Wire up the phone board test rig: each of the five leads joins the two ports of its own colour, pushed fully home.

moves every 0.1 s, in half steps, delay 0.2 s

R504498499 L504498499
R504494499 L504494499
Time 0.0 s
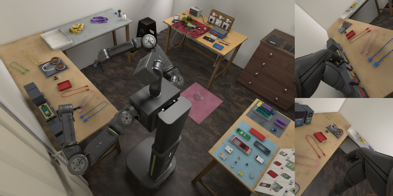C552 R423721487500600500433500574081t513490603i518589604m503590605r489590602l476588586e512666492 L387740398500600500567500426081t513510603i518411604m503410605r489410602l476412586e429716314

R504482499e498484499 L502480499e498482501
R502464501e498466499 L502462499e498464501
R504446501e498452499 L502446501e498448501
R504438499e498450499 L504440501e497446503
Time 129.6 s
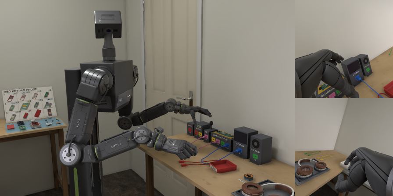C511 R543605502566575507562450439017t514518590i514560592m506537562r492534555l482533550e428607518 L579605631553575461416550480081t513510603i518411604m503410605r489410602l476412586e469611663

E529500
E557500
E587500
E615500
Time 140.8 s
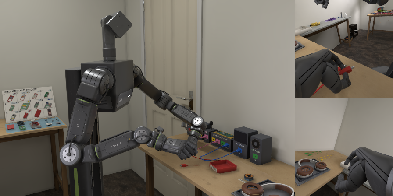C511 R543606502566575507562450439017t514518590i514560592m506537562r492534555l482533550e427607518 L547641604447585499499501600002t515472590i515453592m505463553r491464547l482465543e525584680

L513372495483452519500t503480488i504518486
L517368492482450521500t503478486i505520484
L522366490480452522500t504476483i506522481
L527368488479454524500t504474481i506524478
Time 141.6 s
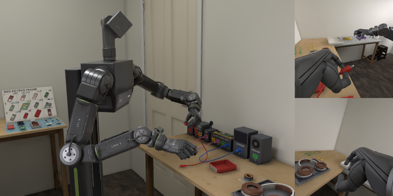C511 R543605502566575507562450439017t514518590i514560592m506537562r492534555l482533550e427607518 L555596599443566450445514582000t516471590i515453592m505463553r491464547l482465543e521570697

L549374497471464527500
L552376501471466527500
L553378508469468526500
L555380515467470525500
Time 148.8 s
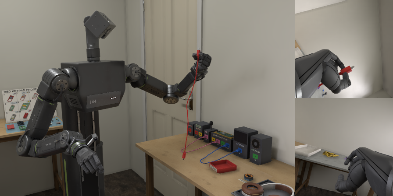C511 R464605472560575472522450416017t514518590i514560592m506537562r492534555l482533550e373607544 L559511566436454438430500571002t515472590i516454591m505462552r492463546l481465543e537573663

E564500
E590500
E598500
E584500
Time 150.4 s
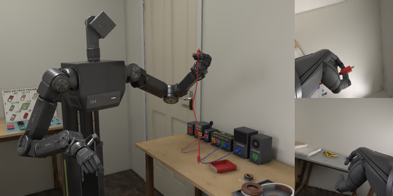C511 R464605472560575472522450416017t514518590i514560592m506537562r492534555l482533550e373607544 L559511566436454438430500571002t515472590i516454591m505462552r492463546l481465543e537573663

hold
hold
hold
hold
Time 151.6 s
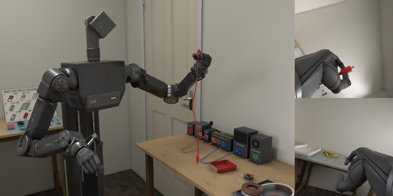C511 R464605472560575472522450416017t514518590i514560592m506537562r492534555l482533550e373607544 L559511566436454438430500571002t515472590i516454591m505462552r492463546l481465543e537573663

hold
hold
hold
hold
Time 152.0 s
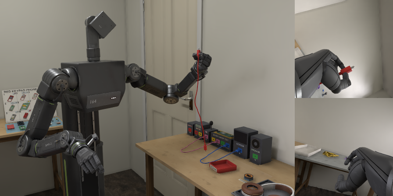C511 R464605472560575472522450416017t514518590i514560592m506537562r492534555l482533550e373607544 L559511566436454438430500571002t515472590i516454591m505462552r492463546l481465543e537573663

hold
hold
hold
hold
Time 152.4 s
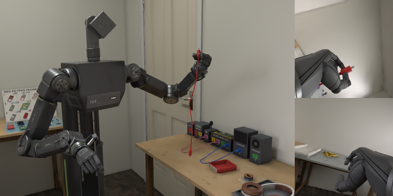C511 R464605472560575472522450416017t514518590i514560592m506537562r492534555l482533550e373607544 L559511566436454438430500571002t515472590i516454591m505462552r492463546l481465543e537573663

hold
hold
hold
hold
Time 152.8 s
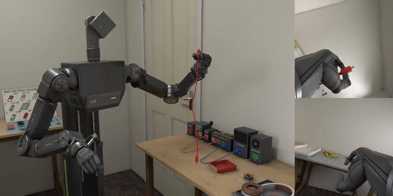C511 R464605472560575472522450416017t514518590i514560592m506537562r492534555l482533550e373607544 L559511566436454438430500571002t515472590i516454591m505462552r492463546l481465543e537573663

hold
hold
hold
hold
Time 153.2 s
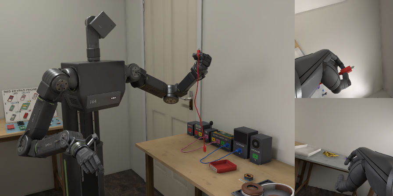C511 R464605472560575472522450416017t514518590i514560592m506537562r492534555l482533550e373607544 L559511566436454438430500571002t515472590i516454591m505462552r492463546l481465543e537573663

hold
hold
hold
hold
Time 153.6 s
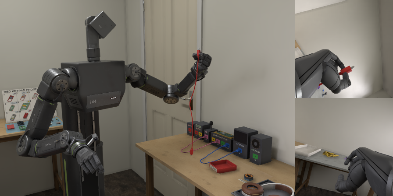C511 R464605472560575472522450416017t514518590i514560592m506537562r492534555l482533550e373607544 L559511566436454438430500571002t515472590i516454591m505462552r492463546l481465543e537573663

Lt503486493i503513492m500500501r500500501l501500500
hold
hold
hold
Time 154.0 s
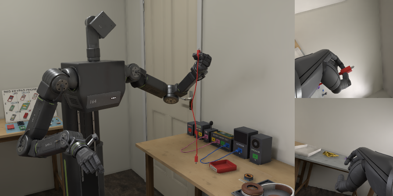C511 R464605472560575472522450416017t514518590i514560592m506537562r492534555l482533550e373607544 L559511566436454438430500571002t516472590i516454591m505462552r492463547l481465543e537573663

hold
hold
hold
hold
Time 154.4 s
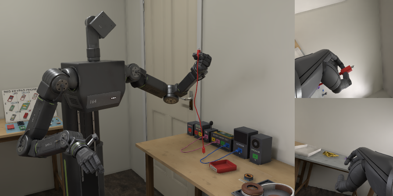C511 R464605472560575472522450416017t514518590i514560592m506537562r492534555l482533550e373607544 L559511566436454438430500571002t516472590i516454592m505462553r492463547l482465543e537573663

hold
hold
hold
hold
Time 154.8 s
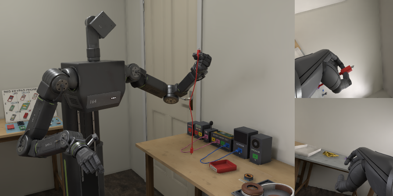C511 R464605472560575472522450416017t514518590i514560592m506537562r492534555l482533550e373607544 L559511566436454438430500571002t516472590i516454592m505462553r492463547l482465543e537573663

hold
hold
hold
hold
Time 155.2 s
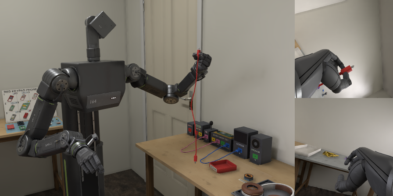C511 R464605472560575472522450416017t514518590i514560592m506537562r492534555l482533550e373607544 L559511566436454438430500571002t516472590i516454592m505462553r492463547l482465543e537573663

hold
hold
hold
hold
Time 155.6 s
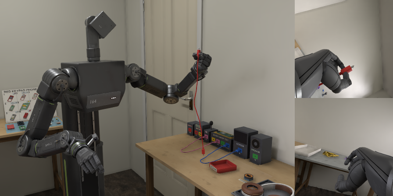C511 R464605472560575472522450416017t514518590i514560592m506537562r492534555l482533550e373607544 L559511566436454438430500571002t516472590i516454592m505462553r492463547l482465543e537573663

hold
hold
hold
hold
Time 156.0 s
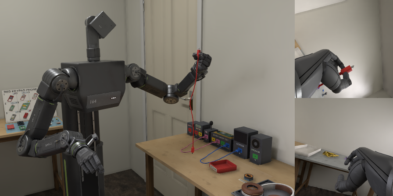C511 R464605472560575472522450416017t514518590i514560592m506537562r492534555l482533550e373607544 L559511566436454438430500571002t516472590i516454592m505462553r492463547l482465543e537573663

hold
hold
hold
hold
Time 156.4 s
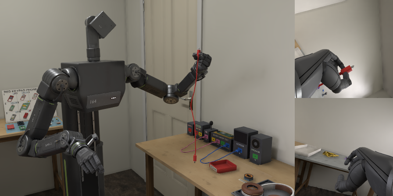C511 R464605472560575472522450416017t514518590i514560592m506537562r492534555l482533550e373607544 L559511566436454438430500571002t516472590i516454592m505462553r492463547l482465543e537573663

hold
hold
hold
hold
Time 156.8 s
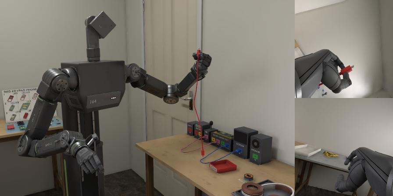C511 R464605472560575472522450416017t514518590i514560592m506537562r492534555l482533550e373607544 L559511566436454438430500571002t516472590i516454592m505462553r492463547l482465543e537573663

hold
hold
L499500514
L502500529
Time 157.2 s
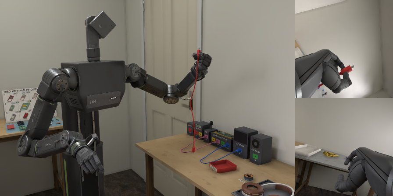C511 R464605472560575472522450416017t514518590i514560592m506537562r492534555l482533550e373607544 L559511566436454438430500571002t516472590i516454592m505462553r492463547l482465543e537573663

L502506538
L504512540
L504520540500498500500
L502528544500496500500
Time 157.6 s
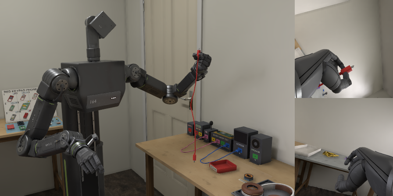C511 R464605472560575472522450416017t514518590i514560592m506537562r492534555l482533550e373607544 L560511571436455438430500571002t516472590i516454592m505462553r492463547l482465543e534575665

L502536550500490500500t501483491i504516488
L500542560500482500500t501481489i504518486
L500548571498474499500t502478486i505520483
L499554579498468499500t503476484i506522481
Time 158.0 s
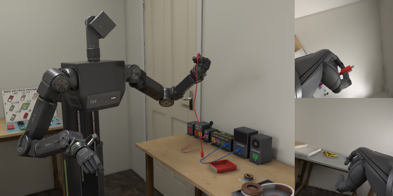C511 R464605471560575472522450416017t514518590i514560592m506537562r492534555l482533550e373607544 L561518581440454434426500567002t516472590i516454591m505462553r492463547l482465543e527581670

L500560586498458499500t504474481i507524478
L499566590501450498500t504473480i507525476
L495570595503446497500e365540531
L492572596508446497500
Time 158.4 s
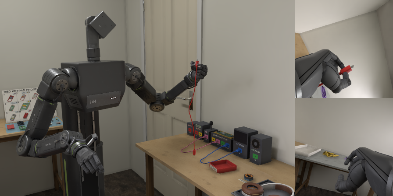C511 R464605472560575472522450416017t514518590i514560592m506537562r492534555l482533550e373607544 L563529595458454421412500547001t516471590i515453591m505462553r492463547l482465543e508590676

L491574600512444496500
L492572602517444496500
L490570606520444497500
L491566610524446499500
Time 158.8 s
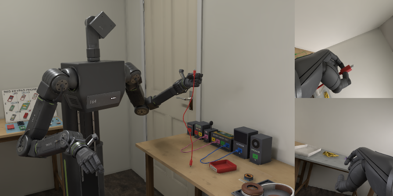C511 R464605472560575472522450416017t514518590i514560592m506537562r492534555l482533550e373607544 L562541610483459410402500518001t516471590i515453591m505462553r492463547l482465543e483595679

L489562614527446502500
L489560614529446503500
L487558613532446506500e398462503
L486556613532446511500e403450507
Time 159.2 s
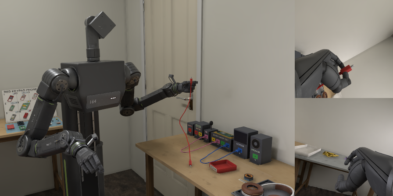C511 R464605472560575472522450416017t514518590i514560592m506537562r492534555l482533550e373607544 L562553630515474405401500485001t516471590i515453591m505462553r492463547l482465543e462593679

L486556613532446513500e411436514
L484556610530446516500e419434513
L483556607529446518500e432444503
L482556605530448523500e444464491
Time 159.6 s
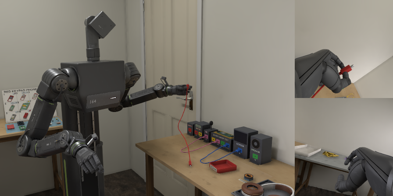C511 R464605472560575472522450416017t514518590i514560592m506537562r492534555l482533550e373607544 L560565653550497414414500450001t516471590i515453591m505462553r492463547l482465543e446583680

L484556601529448524500e460496471
L484558599526448527500e475522460
L485560597525448529500e487534456
L485560593522448532500e497534464
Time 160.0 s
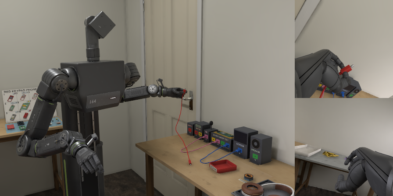C511 R464605472560575472522450416017t514518590i514560592m506537562r492534555l482533550e373607544 L558574670571517432431500428001t516471590i515453591m505462553r492463547l482465543e437580677

L484562588518448535500e504526478
L487562583518448537500e513516494
L487564577515448538500e519506512
L489566571512448539500e529508518
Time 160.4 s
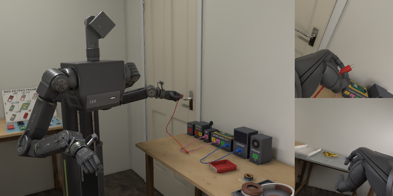C511 R464605472560575472522450416017t514518590i514560592m506537562r492534555l482533550e373607544 L555587689582543463460500409001t516471590i515453591m505462553r492463547l482465543e437584673

L489570565511448539500e542522512
L491574556507450542500
L491578546503450542500
L492578536501452541500
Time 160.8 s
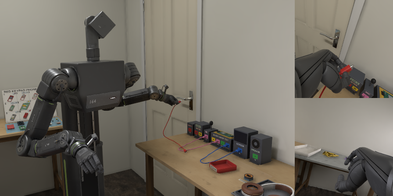C511 R464605472560575472522450416017t514518590i514560592m506537562r492534555l482533550e373607544 L553599701578561489486500401001t516471590i515453591m505462553r492463547l482465543e443586675

L495566524499462534500
L499550514499472525500e551532490
L501538509497478518500e553558452
L507528509499482513500t503476483i507524478e578596389
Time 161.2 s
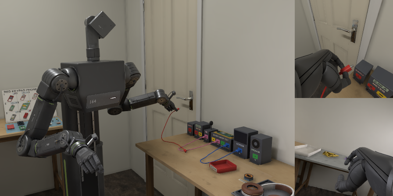C511 R464605472560575472522450416017t514518590i514560592m506537562r492534555l482533550e373607544 L551612709562578508513500401001t516471590i515453591m505462553r492463547l482465543e453593675

L505528509499482513500t502479487i505522482m500500499r500500499e624622312
L501554503495476519500t502478485i506523480e657600287
L500592500489466532500t503475482i507524477e664556320
L512616503488462536500t504474481i507525476e652516377
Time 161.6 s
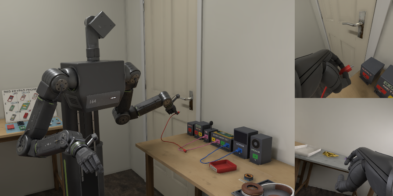C511 R464605472560575472522450416017t514518590i514560592m506537562r492534555l482533550e373607544 L551619711553584514526500403001t516471590i516453591m505462552r492463546l482465543e472611649

L530620510490468530500t503474481m500500501e639492421
L546608518492478520500e625478455
L561590526e600474492
L564564529
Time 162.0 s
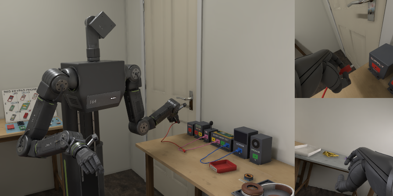C511 R464605472560575472522450416017t514518590i514560592m506537562r492534555l482533550e373607544 L555640713533593516544500410001t516471590i515453591m505462552r492463546l482465543e497612632

L557544531
L542524525
hold
hold
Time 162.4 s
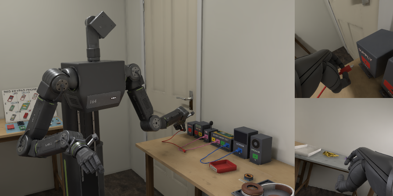C511 R464605472560575472522450416017t514518590i514560592m506537562r492534555l482533550e373607544 L564649717531594516546500411001t516471590i515453591m505462553r492463546l482465543e508608636

L500498500t503478485i506523480m500500499
Lt502481489i505520484m500500498l500499499
Lt501486492i504517488r500499499
Lt500488494i503514490r500500499
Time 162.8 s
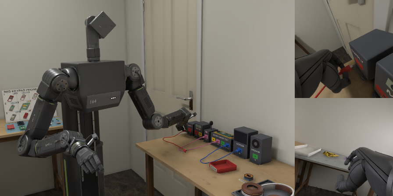C511 R464605472560575472522450416017t514518590i514560592m506537562r492534555l482533550e373607544 L566650718531594516546500411001t516471590i516453591m505462552r492463546l482465542e509607637

Lm500500501
L501500503
Lr500500501l500501501
L501498503
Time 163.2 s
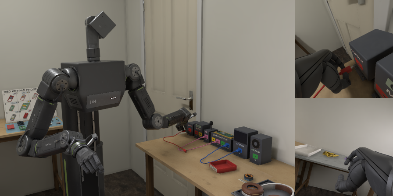C511 R464605472560575472522450416017t514518590i514560592m506537562r492534555l482533550e373607544 L566650719531594516546500411002t515472590i516454591m505462552r492463545l481464542e509607637

hold
hold
hold
hold
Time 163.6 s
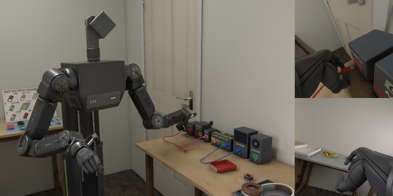C511 R464605472560575472522450416017t514518590i514560592m506537562r492534555l482533550e373607544 L566650719531594516546500411002t514472590i516454591m505462552r492463546l481465542e509607637

L502498501501496496500
L506498502505494493500
L507498503506492491500
L507498503506494491500t503486493i503514491
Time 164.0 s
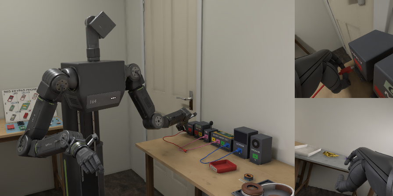C511 R464605472560575472522450416017t514518590i514560592m506537562r492534555l482533550e373607544 L567650719533593518548500412002t514472590i516454591m505462552r492463547l481465542e509607637

L507498505503496493500
L507498505501498496500
L505498504
L505498504
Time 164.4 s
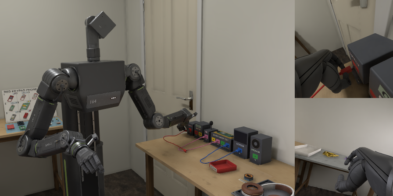C511 R464605472560575472522450416017t514518590i514560592m506537562r492534555l482533550e373607544 L569650720536591521550500413002t515472590i516454591m505462552r492463547l481465542e510607637

hold
L503500503t501485492i503515489
L503500503t502482490i504517487
L504500506t503479488i505519485
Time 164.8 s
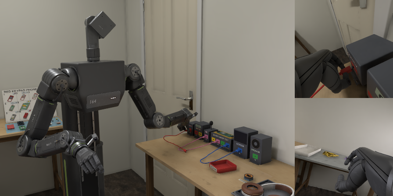C511 R464605472560575472522450416017t514518590i514560592m506537562r492534555l482533550e373607544 L569650720536591521550500414002t515472590i516454591m505462552r492463547l481465542e511606638

L505500504t504477485i505521482
L507498505t505475483i506523479
L509496504t506473480i507525476
L511496504
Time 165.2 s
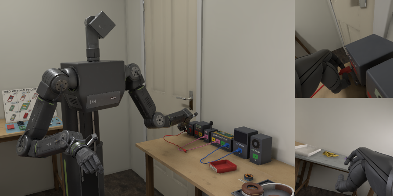C511 R464605471560575472522450416017t514518590i514560592m506537562r492534555l482533550e373607544 L570650720536591521550500414002t514472590i516454591m505462552r492463547l481465542e511606638

hold
hold
hold
hold
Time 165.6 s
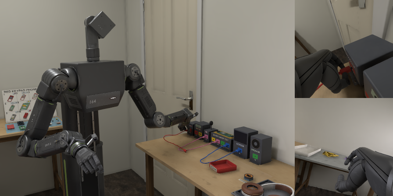C511 R464605472560575472522450416017t514518590i514560592m506537562r492534555l482533550e373607544 L570650721536591521550500414001t514471590i515453592m505462552r492463547l481465542e512606638

hold
hold
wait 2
L507496505
L510496506
